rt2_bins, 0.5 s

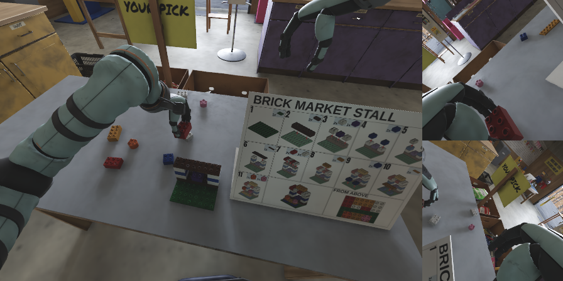R 520 -198 1122, 0 0 -100, 91 42 0, 52, tips 13 7 104, 18 71 105, 3 71 105. L 525 41 945, -13 -9 -99, -94 34 9, 42, tips 12 -12 105, 17 -66 105, 3 -66 105. Base. Camera 202 -7 1270, 64 -6 -77, -7 -100 2

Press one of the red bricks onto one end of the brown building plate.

0 128 128 128 128 128 128 91 128 128 128 128 128 128 128 128 128 80 140 100 126 133 138 170 128 128 128 128 128 128 128 128 128 128 128 128
